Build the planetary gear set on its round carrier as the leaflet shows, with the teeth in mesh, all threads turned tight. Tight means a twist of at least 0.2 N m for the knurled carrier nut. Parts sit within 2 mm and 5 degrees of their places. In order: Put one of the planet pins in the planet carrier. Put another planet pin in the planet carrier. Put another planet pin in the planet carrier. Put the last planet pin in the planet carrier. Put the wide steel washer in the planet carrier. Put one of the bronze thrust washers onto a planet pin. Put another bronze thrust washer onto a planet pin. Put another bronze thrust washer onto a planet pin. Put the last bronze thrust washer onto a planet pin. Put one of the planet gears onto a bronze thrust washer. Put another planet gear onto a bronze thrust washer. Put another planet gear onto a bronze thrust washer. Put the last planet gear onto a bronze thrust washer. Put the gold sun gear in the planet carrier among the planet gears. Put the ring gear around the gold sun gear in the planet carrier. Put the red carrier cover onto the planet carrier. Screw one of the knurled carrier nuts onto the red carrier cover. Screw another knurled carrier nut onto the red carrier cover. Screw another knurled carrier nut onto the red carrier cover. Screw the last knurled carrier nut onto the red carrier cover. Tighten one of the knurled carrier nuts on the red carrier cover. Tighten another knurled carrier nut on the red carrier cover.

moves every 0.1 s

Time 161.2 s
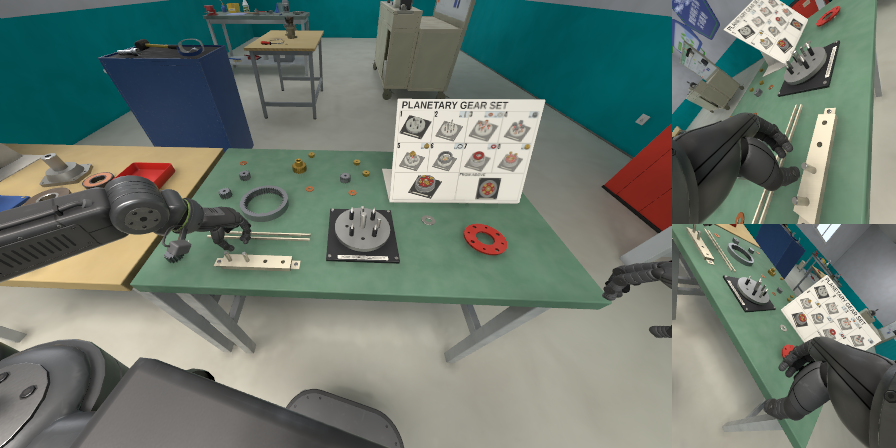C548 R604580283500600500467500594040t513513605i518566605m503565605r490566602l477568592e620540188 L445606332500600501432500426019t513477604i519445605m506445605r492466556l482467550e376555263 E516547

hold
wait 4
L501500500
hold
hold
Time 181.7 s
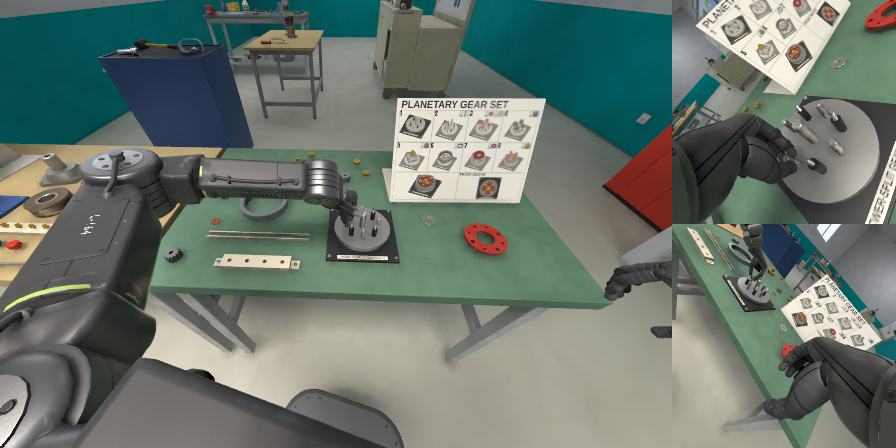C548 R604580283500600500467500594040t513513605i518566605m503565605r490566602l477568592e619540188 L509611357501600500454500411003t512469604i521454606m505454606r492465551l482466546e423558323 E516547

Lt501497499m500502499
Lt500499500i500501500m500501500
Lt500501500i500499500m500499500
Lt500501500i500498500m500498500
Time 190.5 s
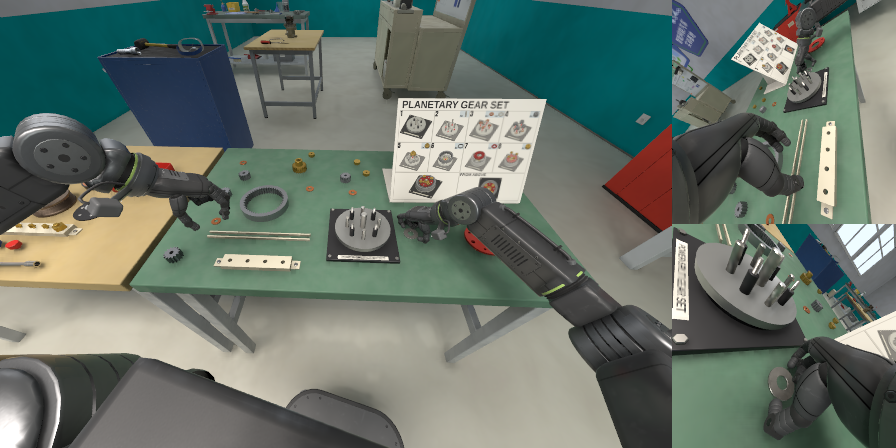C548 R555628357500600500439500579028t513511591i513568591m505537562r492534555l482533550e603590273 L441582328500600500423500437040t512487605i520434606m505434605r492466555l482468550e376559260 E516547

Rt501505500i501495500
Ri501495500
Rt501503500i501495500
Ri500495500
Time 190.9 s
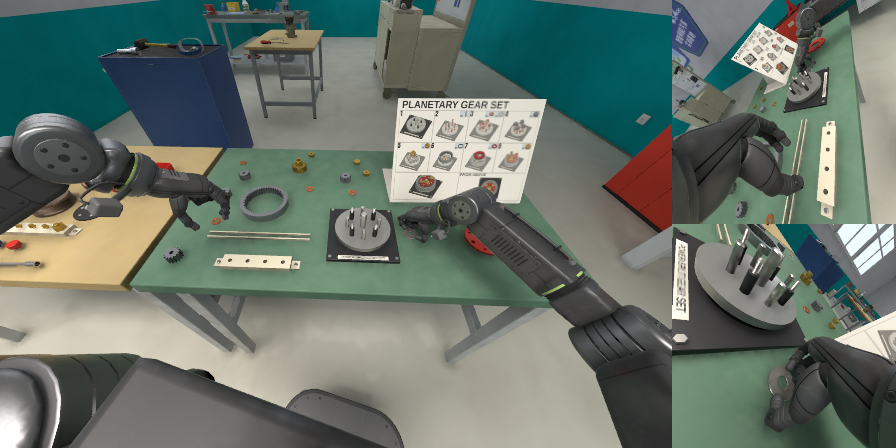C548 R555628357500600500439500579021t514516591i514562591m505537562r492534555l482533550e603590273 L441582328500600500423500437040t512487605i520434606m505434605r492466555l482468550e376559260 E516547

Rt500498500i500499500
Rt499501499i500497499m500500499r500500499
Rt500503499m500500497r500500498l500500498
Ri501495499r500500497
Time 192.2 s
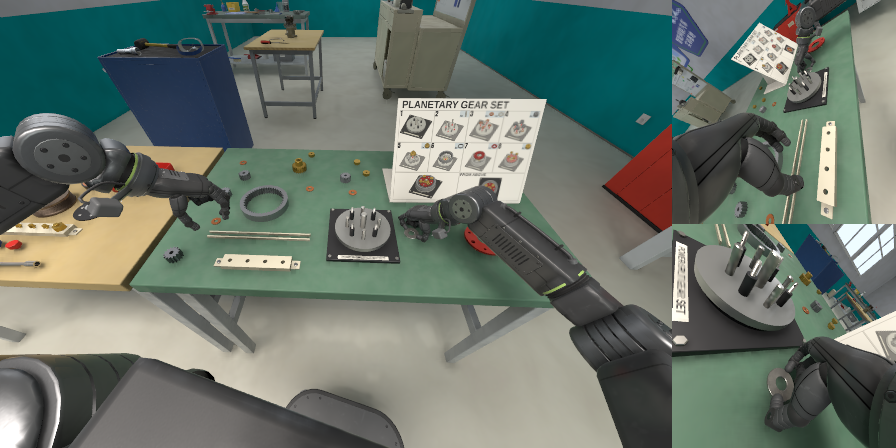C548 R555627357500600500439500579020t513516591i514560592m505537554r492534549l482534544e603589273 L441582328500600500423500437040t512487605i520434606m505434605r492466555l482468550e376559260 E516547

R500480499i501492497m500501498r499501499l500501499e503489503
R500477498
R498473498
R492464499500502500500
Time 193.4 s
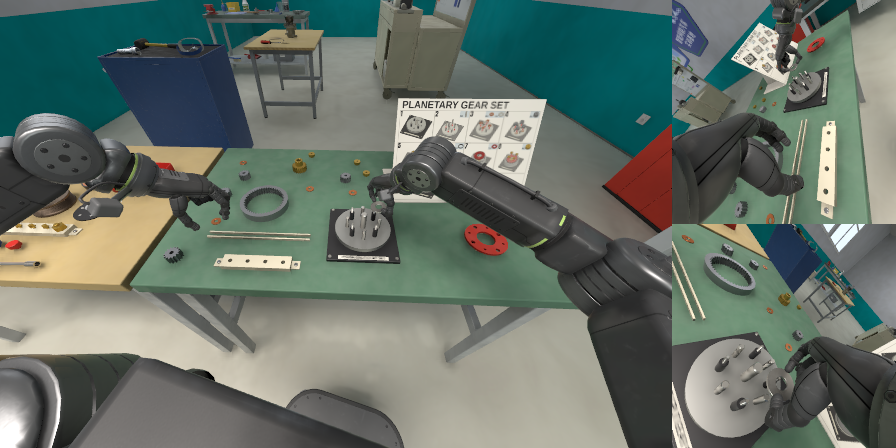C548 R526601356501600500461501592021t514516591i514560592m505538552r491535547l482536543e594569288 L441582328500600500423500437040t512487605i520434606m505434605r492466555l482468550e376559260 E516547

R478513498e487493509
R492511498
hold
R501501498500500500500
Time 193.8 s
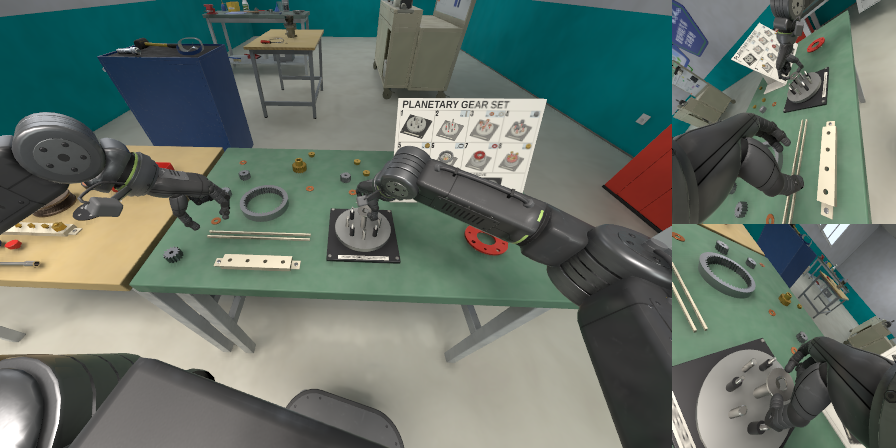C548 R520605356500600500465500594021t514516591i514560592m505538552r491535547l482536543e590567290 L441582328500600500423500437040t512487605i520434606m505434605r492466555l482468550e376559260 E516547

hold
hold
R500500499
R499501499
R499503499
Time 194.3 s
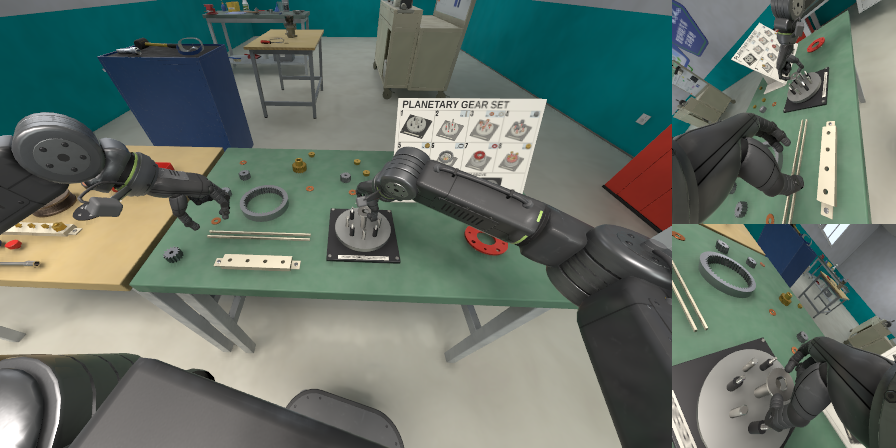C548 R520605356500600500465500594021t514516591i514560592m505538552r491535547l482536543e590568290 L441582328500600500423500437040t512487605i520434606m505434605r492466555l482468550e376559260 E516547

R499505499
R500506499
R500506499
R500506499
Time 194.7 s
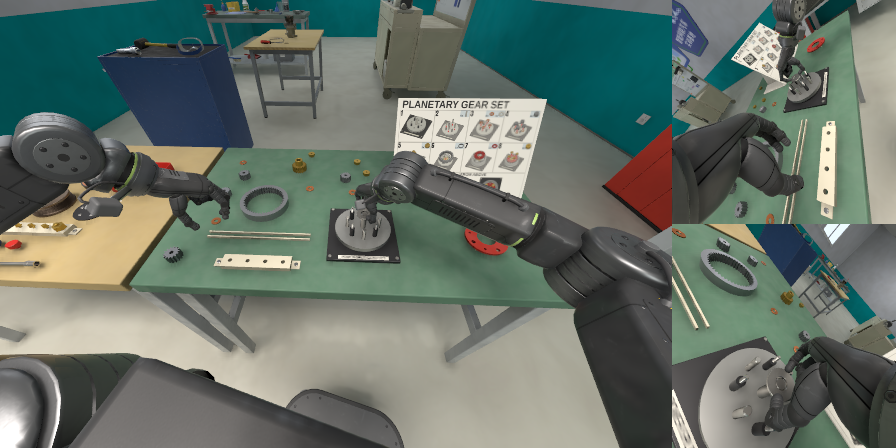C548 R520607356500600500465500594021t514516591i514560592m505538552r491535547l482536543e590569290 L441582328500600500423500437040t512487605i520434606m505434605r492466555l482468550e376559260 E516547

R500506499
R501507499
R501499499
hold
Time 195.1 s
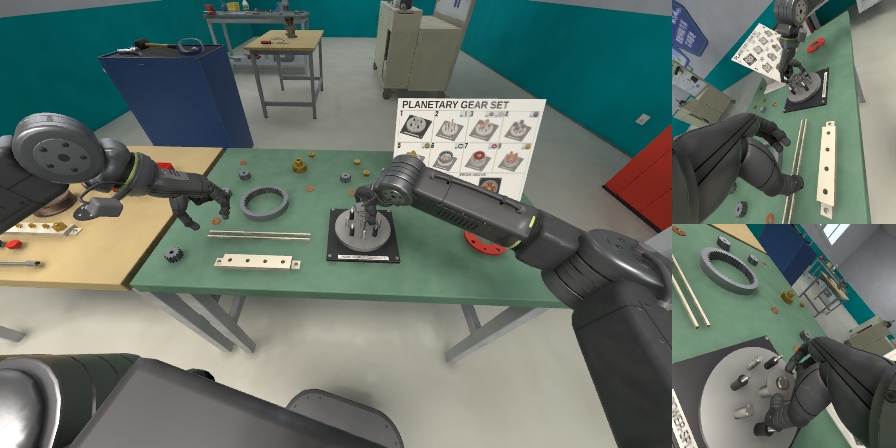C548 R520608357500600500465500594021t514516591i514560592m505538552r491535547l482536543e590570290 L441582328500600500423500437040t512487605i520434606m505434605r492466555l482468550e376559260 E516547

hold
hold
hold
hold
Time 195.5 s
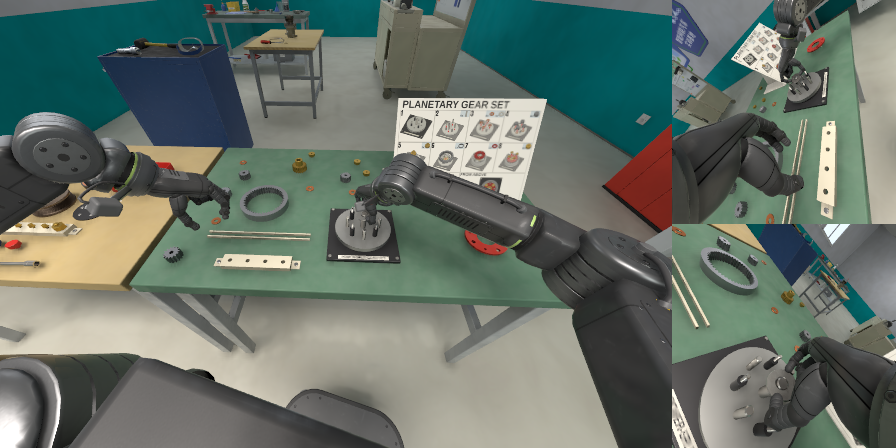C548 R520608356500600500465500594021t514516591i514560592m505538552r491535547l482536543e590569290 L441582328500600500423500437040t512487605i520434606m505434605r492466555l482468550e376559260 E516547

R501496499
R501493499
R501491499
R501491499
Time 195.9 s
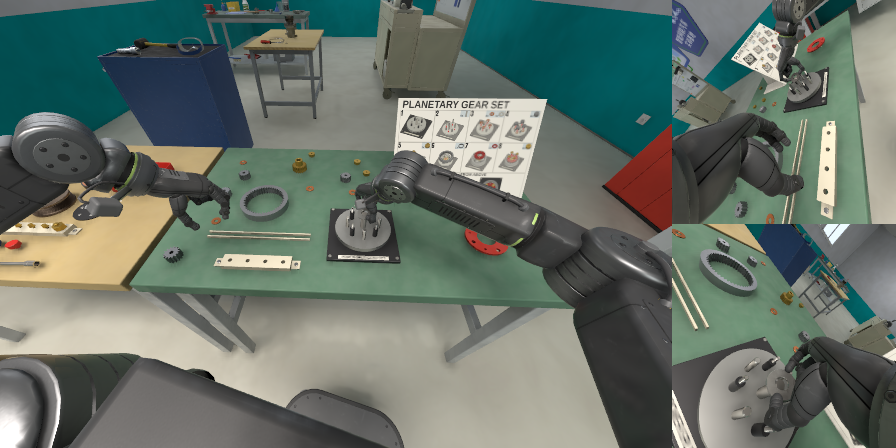C548 R520606356500600500465500594021t514516591i514560592m505538552r491535547l482536543e590569290 L441582328500600500423500437040t512487605i520434606m505434605r492466555l482468550e376559260 E516547

R500493499
hold
hold
R501499498
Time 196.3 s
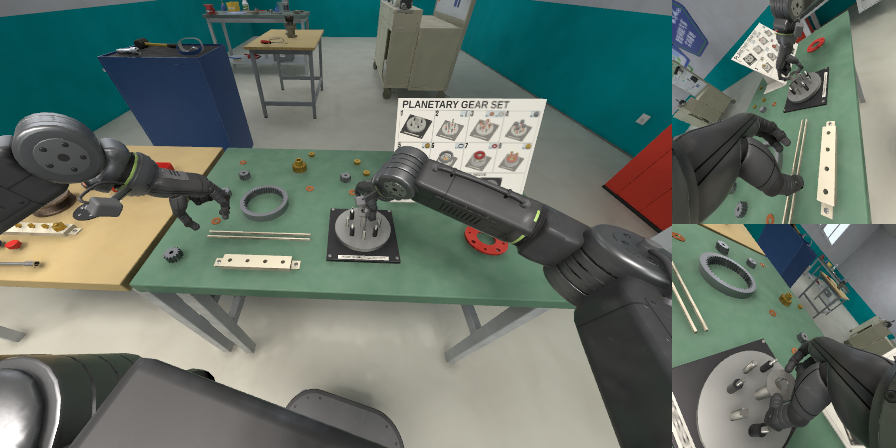C548 R520605356500600500465500594021t514516591i514560592m505538552r491535547l482536543e590568291 L441582328500600500423500437040t512487605i520434606m505434605r492466555l482468550e376559260 E516547

hold
hold
R501500499498501507500
R502500499496501515500
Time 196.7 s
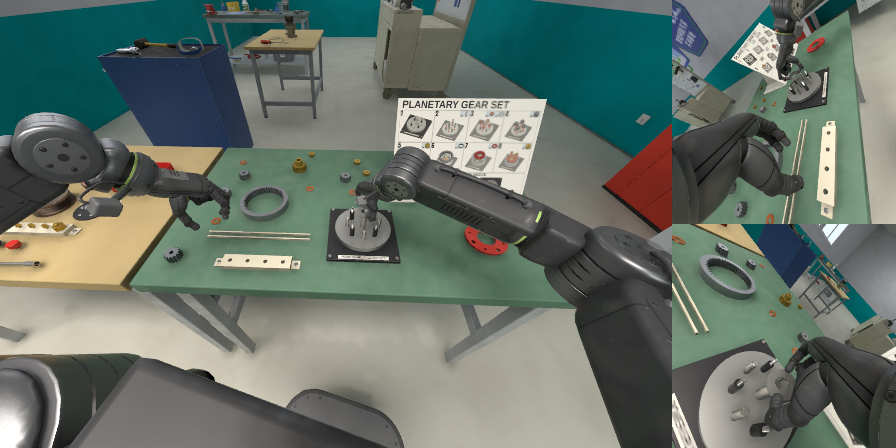C548 R520605356496600499466500594021t514516591i514560592m505538552r491535547l482536543e590568290 L441582328500600500423500437040t512487605i520434606m505434605r492466555l482468550e376559260 E516547

R503500499494501520500
R504500499494500520500
R502500499496500515500
hold
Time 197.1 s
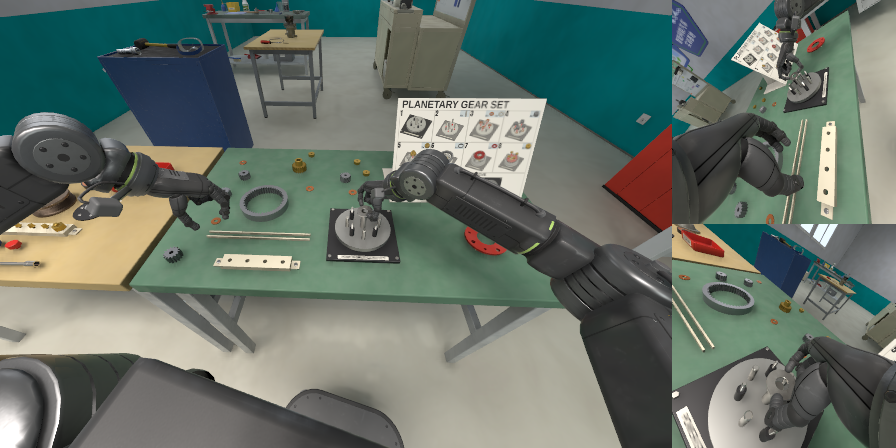C548 R520605356475597493466498594021t514516591i514560592m505538552r491535547l482536543e594573287 L441582328500600500423500437040t512487605i520434606m505434605r492466555l482468550e376559260 E516547

hold
hold
hold
hold
R501502499500500501500
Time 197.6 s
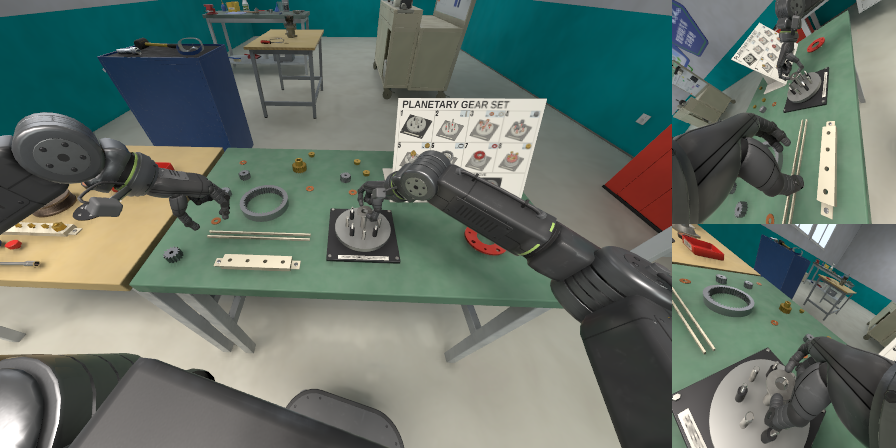C548 R520605356474596493466498594021t514516591i514560592m505538552r491535547l482536543e594574286 L441582328500600500423500437040t512487605i520434606m505434605r492466555l482468550e376559260 E516547

R501504499
R501506499
R501506499
R501506498
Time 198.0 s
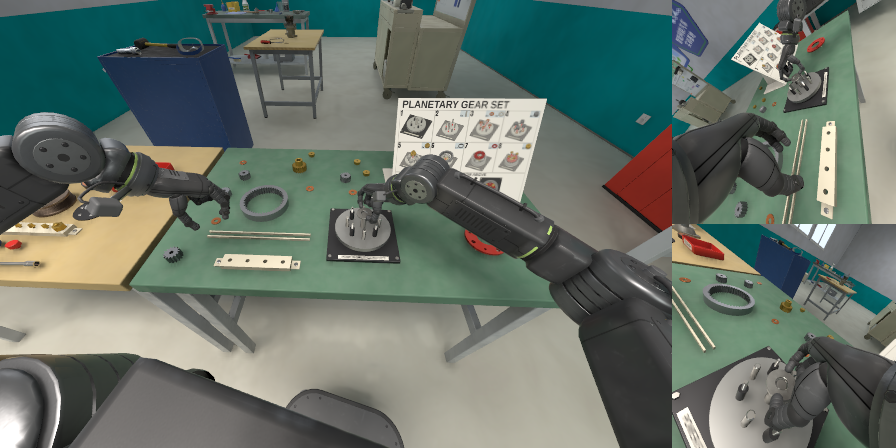C548 R520607356473596492466498594021t514516591i514560592m505538552r491535547l482536543e594575286 L441582328500600500423500437040t512487605i520434606m505434605r492466555l482468550e376559260 E516547

R501506498
R501506499
R500506499
R500506499
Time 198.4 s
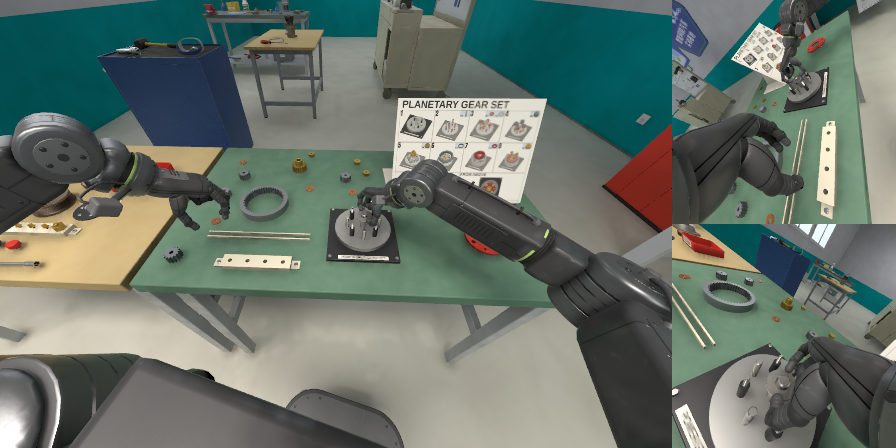C548 R520610356473596492466498594021t514516591i514560592m505538552r491535547l482536543e594577286 L441582328500600500423500437040t512487605i520434606m505434605r492466555l482468550e376559260 E516547

R500506499
R501506499
R501506498
R501506498
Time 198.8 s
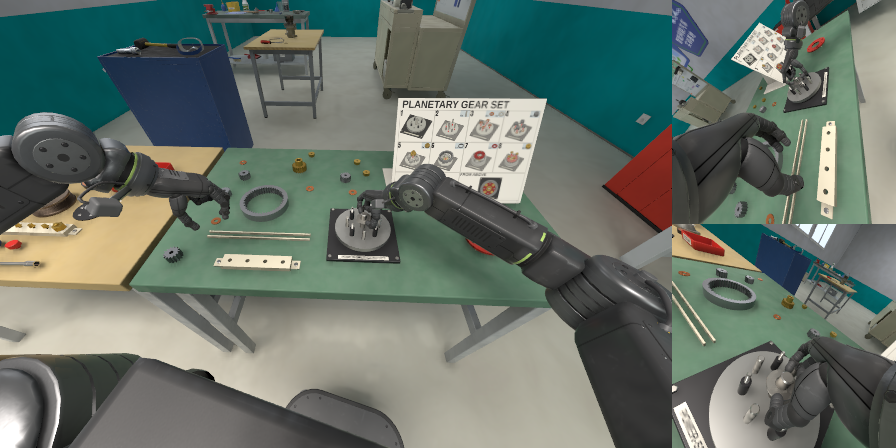C548 R520612356473596492466498594021t514516591i514560592m505538552r491535547l482536543e594578285 L441582328500600500423500437040t512487605i520434606m505434605r492466555l482468550e376559260 E516547

R500506498
R500504499
hold
hold
hold
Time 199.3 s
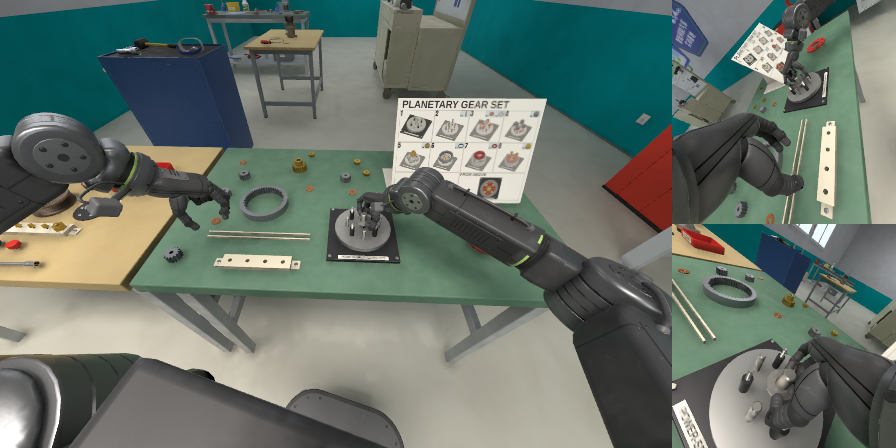C548 R520613356473596492466498594020t514516591i514560592m505538552r491535547l482536543e594579285 L441582328500600500423500437040t512487605i520434606m505434605r492466555l482468550e376559260 E516547

Rt500503499i501496499
Rt500499500i500499500
Ri500501500
Rt500498500i500502500
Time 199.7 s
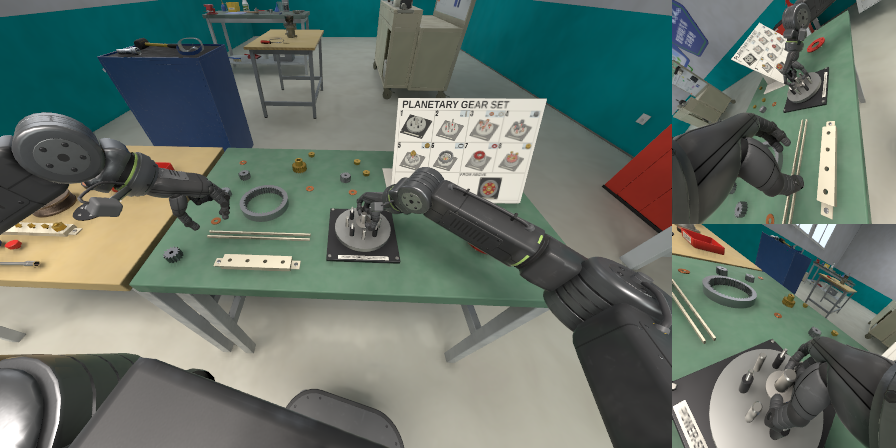C548 R519614356473596492466498594021t514515591i514561592m505538552r491535547l482536543e594579285 L441582328500600500423500437040t512487605i520434606m505434605r492466555l482468550e376559260 E516547

Rt500497500i500504500
Ri499505500m500499504r500498502l500500502
Rm500500505r500499505l500499503
Rm500499505r500499505l501498505
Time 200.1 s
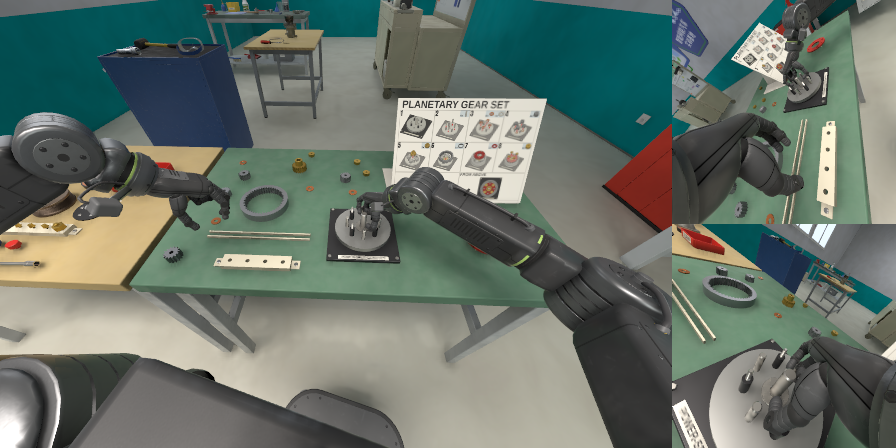C548 R519613356473596492466498594026t514513591i513566592m505537556r492534550l482535545e594579285 L441582328500600500423500437040t512487605i520434606m505434605r492466555l482468550e376559260 E516547

Rt500500499l501498503
Rm500500503r500500502l500499502
Rm500500504r500500502l500500501
Rm500500505l500500501
Rm500500504
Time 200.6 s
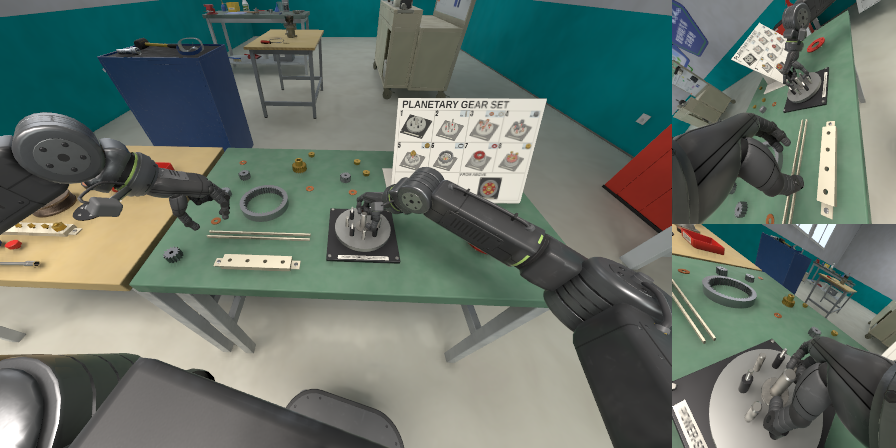C548 R520613356473596492466498594026t514513590i513566592m505537561r492534554l482534548e594579285 L441582328500600500423500437040t512487605i520434606m505434605r492466555l482468550e376559260 E516547

Rm500500503
R501495499
R501486499m500500501
R500477498e502486503
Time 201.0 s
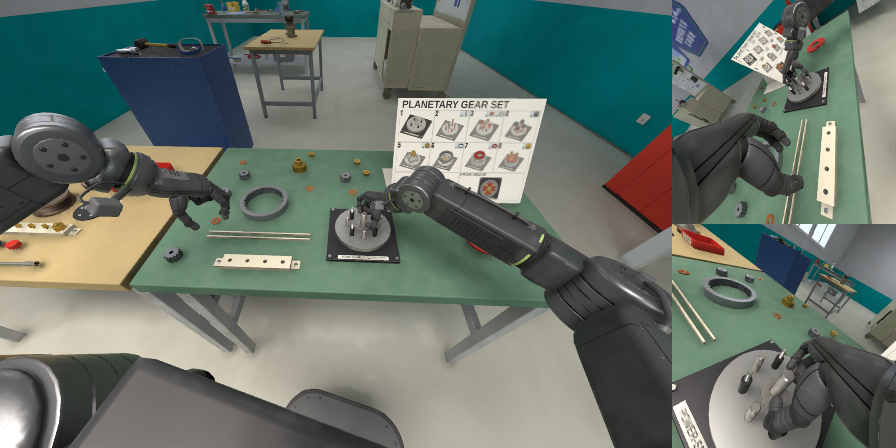C548 R520612356473596492466498594026t514513590i513566592m505537563r492534554l482533548e594578285 L441582328500600500423500437040t512487605i520434606m505434605r492466555l482468550e376559260 E516547

R500470498
R502463497m500500498l500500501
R504456496r500500501
R510451490501500498500m500500499
